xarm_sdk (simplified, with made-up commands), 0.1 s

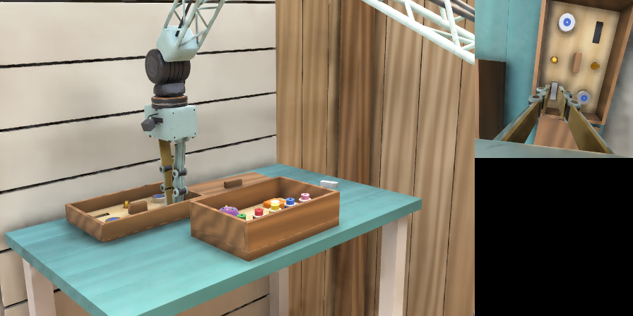R 618 -741 48, 0 0 -100, 66 -75 1, 22. Base. Camera 442 604 484, 1 -97 -24, -100 0 -2
arm.set_servo_cartesian([618.4, -740.5, 48.4, 179.7, 0.1, 41.5])
arm.set_gripper_position(105)
base.move(0.0, 0.0, 0.0)

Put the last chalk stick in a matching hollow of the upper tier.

arm.set_servo_cartesian([611.8, -743.5, 69.4, 179.7, 0.1, 37.5])
base.move(0.1, 0.0, 0.0)
